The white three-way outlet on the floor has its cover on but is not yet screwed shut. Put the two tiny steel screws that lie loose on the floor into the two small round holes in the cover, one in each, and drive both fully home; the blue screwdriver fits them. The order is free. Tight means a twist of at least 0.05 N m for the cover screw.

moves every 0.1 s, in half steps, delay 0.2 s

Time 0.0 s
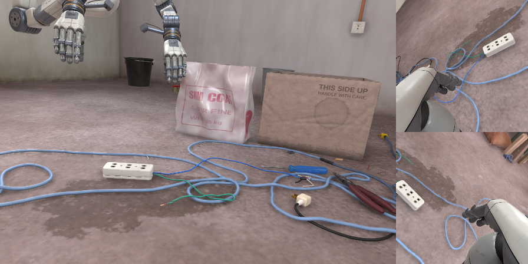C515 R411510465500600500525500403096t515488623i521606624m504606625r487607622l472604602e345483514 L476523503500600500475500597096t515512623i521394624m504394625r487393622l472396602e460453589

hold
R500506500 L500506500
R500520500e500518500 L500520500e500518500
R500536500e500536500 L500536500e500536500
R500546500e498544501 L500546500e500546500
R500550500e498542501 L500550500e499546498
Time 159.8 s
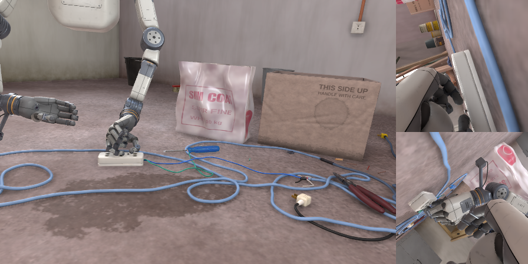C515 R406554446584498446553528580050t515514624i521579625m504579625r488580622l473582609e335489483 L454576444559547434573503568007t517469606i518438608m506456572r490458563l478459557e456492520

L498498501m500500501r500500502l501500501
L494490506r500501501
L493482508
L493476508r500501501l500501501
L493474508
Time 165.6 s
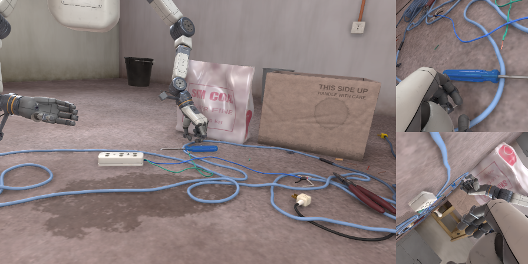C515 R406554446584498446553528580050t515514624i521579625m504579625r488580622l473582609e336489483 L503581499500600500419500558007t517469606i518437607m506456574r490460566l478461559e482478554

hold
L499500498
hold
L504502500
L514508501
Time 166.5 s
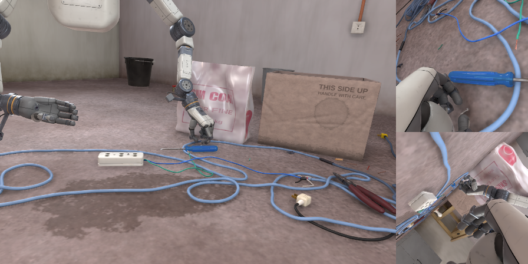C515 R406554446584498446553528580050t515514624i521579625m504579625r488580622l473582609e336489483 L508582499500600500419500558007t517469606i518437607m506456574r490460566l478461559e482479552

L502502499
hold
Lt501498500
hold
hold
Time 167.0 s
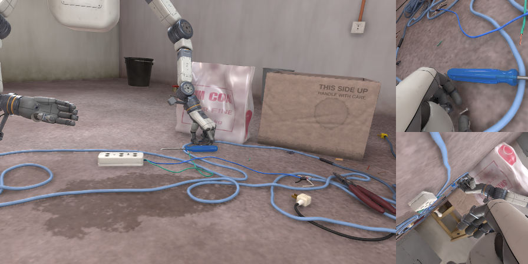C515 R406554446584498446553528580050t515514624i521579625m504579625r488580622l473582609e336488483 L509585499500600500418500557008t517470607i518437607m506456574r490460566l478461559e480481550

L503502501
L503504501t501497499
L503506501
L503506501
Lt500496498
hold
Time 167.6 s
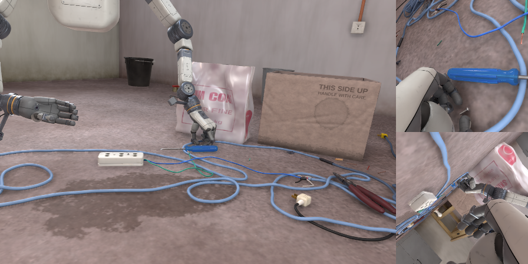C515 R406554446584498445553528580050t515514624i521579625m504579625r488580622l473582609e336488483 L509585499499600500418499557009t518470607i518437607m506456574r490460566l478461559e480481550

Lt499495498
hold
Lt499497499i500504501
Lt500499499
Li501505500
Li501505500
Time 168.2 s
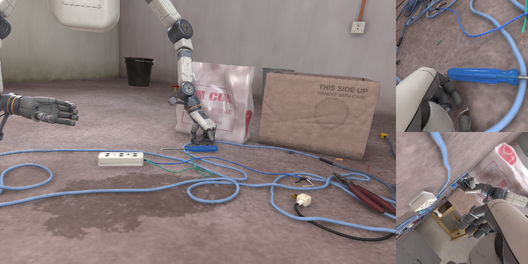C515 R406554446584497446553528580050t515514624i521579625m504579625r488580622l473582609e336489483 L509585499499600500418499557008t518470607i518439608m506456574r490460566l478461559e480481550

Li501505500
Lt499499499i500505500
Li500505499
Li500505499
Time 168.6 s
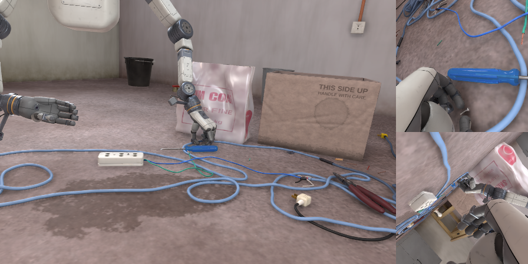C515 R406554446584497446553528580050t515514624i521579625m504579625r488580622l473582609e336489483 L509585499499600500418499557005t518471607i519445608m506456574r490460566l478461559e480481550

Li501505499
Li501504499
Lt500497499i500501500m500500499
Lt500494498i500502499m500500497r500500497l501500498
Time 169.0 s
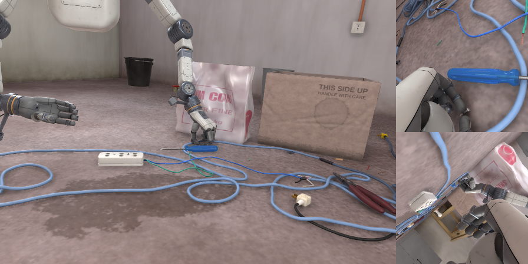C515 R406554446584498446553528580050t515514624i521579625m504579625r488580622l473582609e336489483 L509585499499600500418499557002t518471607i520450607m507456574r490460566l478461559e480481550

Lt500498499m499500500r499500500l501500500
Lt500496498i501504498m500500499r500500498l500500499
Lt500496498i501504498m500500497r500500497l500500497
Lr500500497l501500497
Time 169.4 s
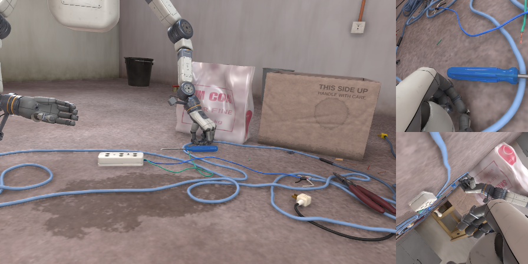C515 R406554446584498446553528580050t515514624i521579625m504579625r488580622l473582609e336488483 L509585499499600500418499557000t518469607i520453606m506457573r490460565l479461558e480481550

Lt500495498m500500497r500500497
Lm500500497r500500497l501499498
Lm500500497l500500498
L500504500t499497498m500500497r500499497l500500498
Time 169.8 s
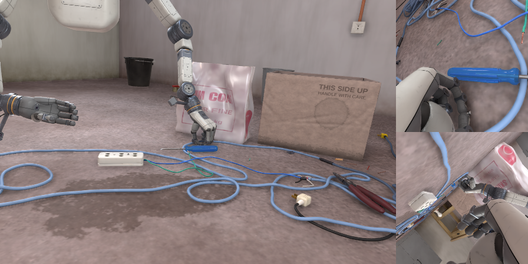C515 R406554446584498446553528580050t515514624i521579625m504579625r488580622l473582609e336489483 L510585499499600500418499557000t519466606i521455605m506456569r490460561l479461556e480481550

Lm500500497l500499498
Lm500499498
Lr500499499
hold
Lr500499499
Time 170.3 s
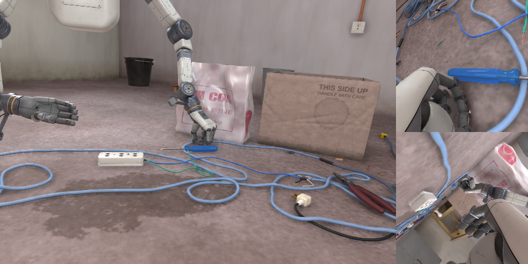C515 R406554446584498446553528580050t515514624i521579625m504579625r488580622l473582609e336488483 L510585499500600500418500557000t518465606i521454605m506455565r490458558l479459552e479481550

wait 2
L498498501
L498492501
L501486502t500497498i499498500e518484504
L500482500
L500480500i499499500
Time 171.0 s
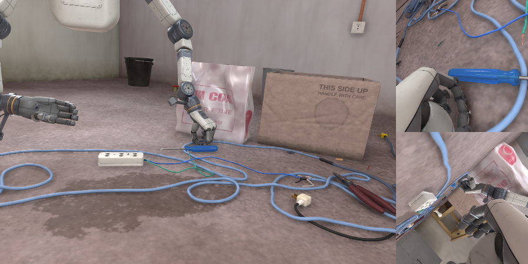C515 R406554446584498446553528580050t515514624i521579625m504579625r488580622l473582609e336489483 L510584499500600500418500557000t518465606i521454605m506455565r490458557l479459552e480480550

L499482503
L500482500
L500484500
L498490501
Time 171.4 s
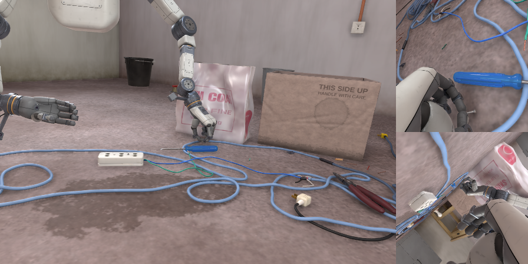C515 R406554446584498446553528580050t515514624i521579625m504579625r488580622l473582609e335489483 L510580499500600500418500557000t518464605i520452606m506455565r490458557l479459552e484477552

hold
Lt500499500i500499501
Lm500500501r500500501l500500501
Lm500501502r500500502l500500502
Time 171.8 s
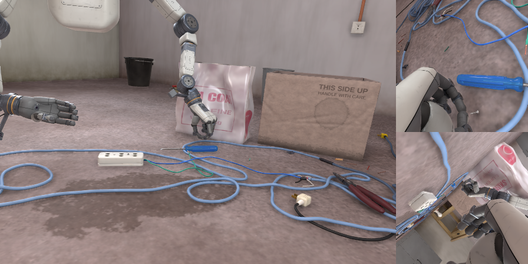C515 R406554446584498446553528580050t515514624i521579625m504579625r488580622l473582609e335489483 L509578499500600500418500557000t518464605i520452606m506455565r490458557l479459552e485475553

Lt500499499i500501500m500501502
Lt500498499i500502499m500500501l500500501
Lm500499499r499500499l500500499
L495502503500506500500i500501499
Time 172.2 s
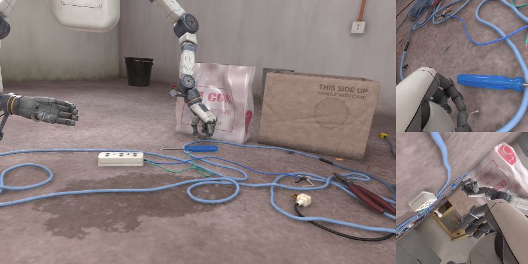C515 R406554446584498446553528580050t515514624i521579625m504579625r488580622l473582609e335489483 L509578499500600500418500557000t518464606i520451607m506456567r490458559l478459554e485475553

L481504511500518500500t500501500i499496501m500500502r500501501l501501501
L467506518500526500500t500504502i498489502r500502504l500501502
L464508522500530500500t500505502i498487501m500502505r501503504l501502504
L468514517500528500500t500504501i499490501m500501505r500502504l501502503
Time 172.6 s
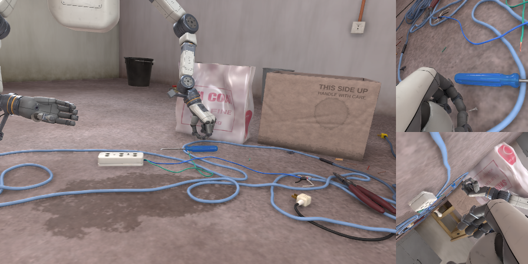C515 R406554446584498446553528580050t515514624i521579625m504579625r488580622l473582609e335489483 L508579500500600500422500562000t518464606i520451606m506455566r490458559l478459553e485475554

L479526512500520500500t500502499m500501504r500500502l501501503
L485530510500510500500r500500502
L481522520m500499502r500499501
L478510526r500499501l500500501
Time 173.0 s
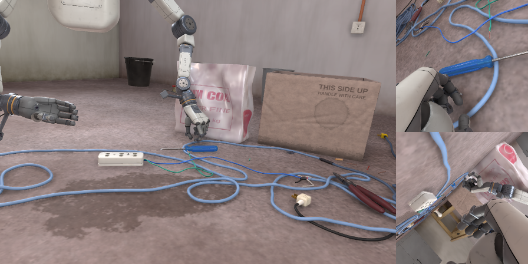C515 R406554446584498446553528580050t515514624i521579625m504579625r488580622l473582609e335489483 L501582504500600500435500576006t518469607i518438608m506457572r490461564l479462557e482476557

L474502532r500499501
L475496530l500499501
L486480517r500500501
L497470504
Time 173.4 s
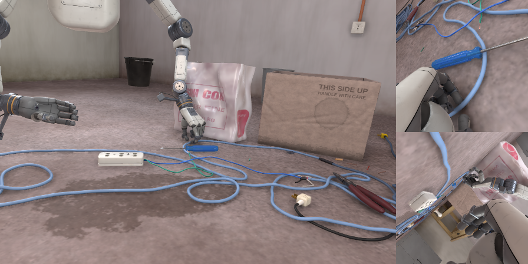C515 R406554446584498446553528580050t515514624i521579625m504579625r488580622l473582609e335489483 L497584509501600500436501577008t518469606i518435608m506456574r490460565l479462559e479478561

L500480500i500502499
Li500503498
Li500501499
hold
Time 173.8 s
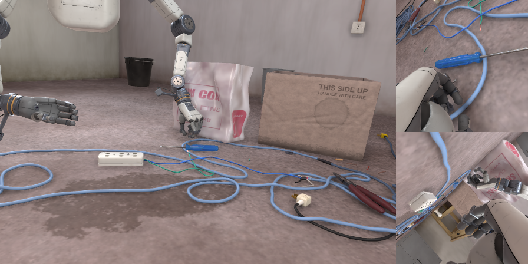C515 R406554446584498446553528580050t515514624i521579625m504579625r488580622l473582609e335489483 L495580511500600500436500577007t518469606i518437608m506456574r490460566l479461560e482474564

Li500499501
L509500488
L524500473
L533502464
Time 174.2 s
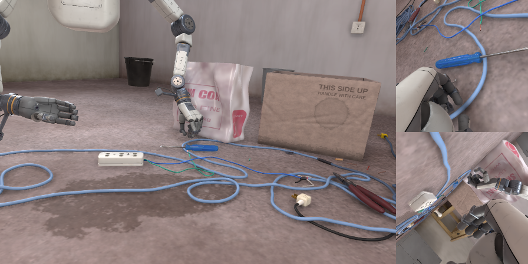C515 R406554446584498446553528580050t515514624i521579625m504579625r488580622l473582609e335489483 L495580511500600500436500577007t518469606i518438607m506456574r490460566l479461560e482474564

L535502460e512504464
L532502459
L534500463
L522500474
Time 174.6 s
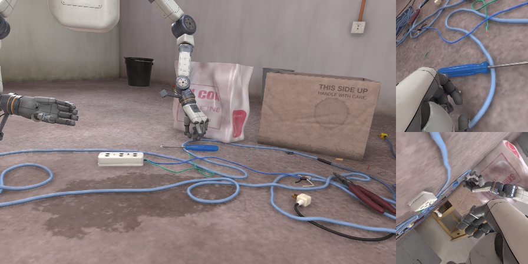C515 R406554446584498445553528580050t515514624i521579625m504579625r488580622l473582609e335489483 L501581504500600500436500577007t518469606i518437608m506456574r490460566l479461560e483475558

L509500488
hold
hold
L503500501
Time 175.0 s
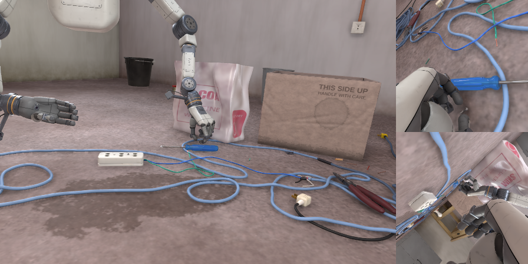C515 R406554446584498445553528580050t515514624i521579625m504579625r488580622l473582609e335489483 L506581498500600500436500577007t518469606i518437608m506456574r490460566l479461560e484476553

L511506499
L520512498500498500500
L516516496
L509520500
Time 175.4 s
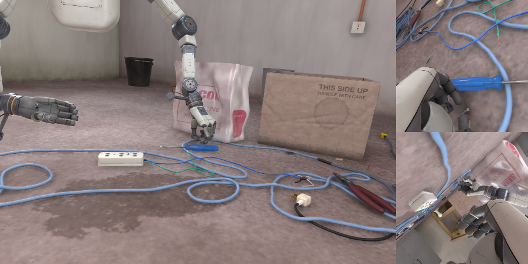C515 R406554446584498446553528580050t515514624i521579625m504579625r488580622l473582609e335489483 L508582498500600500436500577007t518469606i518437608m506456574r490460566l479461560e484477553

L503516501
hold
hold
hold
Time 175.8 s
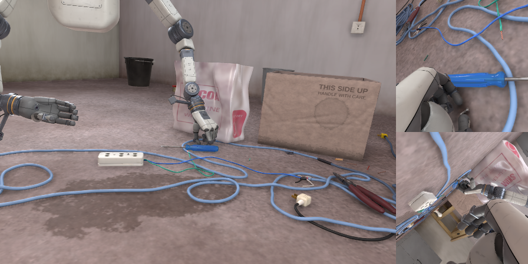C515 R406554446584498446553528580050t515514624i521579625m504579625r488580622l473582609e335489483 L510585498500600500436500576007t518469606i518437608m506456574r490460566l479461560e480480550

hold
L498502501
L498504501
L498504501
L498504501
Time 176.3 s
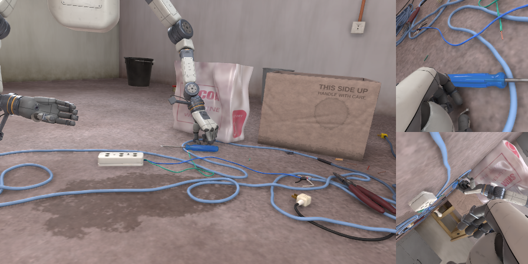C515 R406554446584498446553528580050t515514624i521579625m504579625r488580622l473582609e335489483 L510585498500600500436500576007t518469606i518437608m506456574r490460566l479461560e480481550

hold
L498504501
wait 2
Lt500495501i500504501
hold
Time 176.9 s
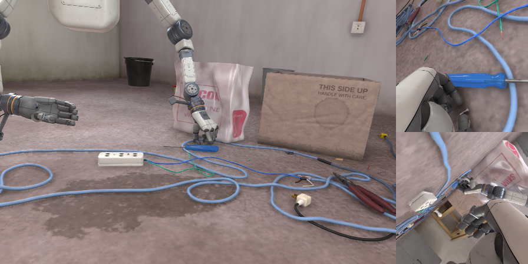C515 R406554446584498446553528580050t515514624i521579625m504579625r488580622l473582609e335489483 L510585498500600500436500576007t518469606i518438607m506456574r490460566l479461560e480481550

Lt500496500i500504500
Lt500498500i501505500
Li501505500
Lt500502500
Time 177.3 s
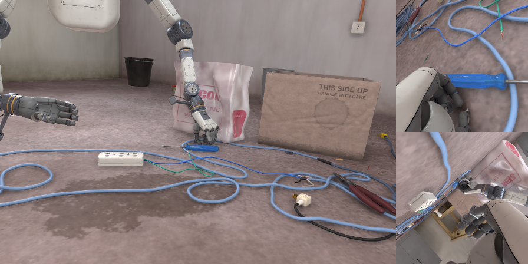C515 R406554446584498446553528580050t515514624i521579625m504579625r488580622l473582609e335489483 L510585498500600500435500576001t518464607i518440608m506456574r490460566l479461560e480481550

Lt500504500i500505500
hold
Li500504500
Lt500497499i500501499
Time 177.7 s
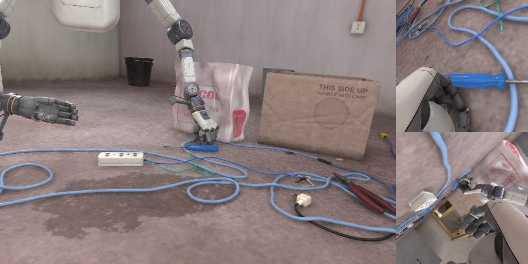C515 R406554446584498446553528580050t515514624i521579625m504579625r488580622l473582609e335489483 L510585498500600500435500576000t518466607i519445608m506456574r490460566l479461560e480481550

Lt500494498i500502498m500500497r500500497l500500498
hold
Lm500500497r500500497l501500497
Li500501500m500500497r500500497
Lm500500497r500500497l501500498
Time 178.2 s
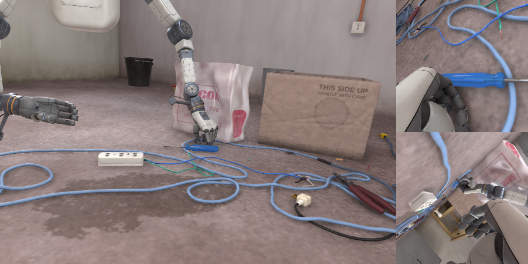C515 R406554446584498446553528580050t515514624i521579625m504579625r488580622l473582609e335489483 L510585498500600500436500576000t518462605i519448606m507456571r490460564l479461558e479481550

Li500502500m500500497r500500497l500500498
Lt500499499m500500497r500500497l500500498
Lm500500497l500500498
Lt500498499m500500497r499499498l500499498
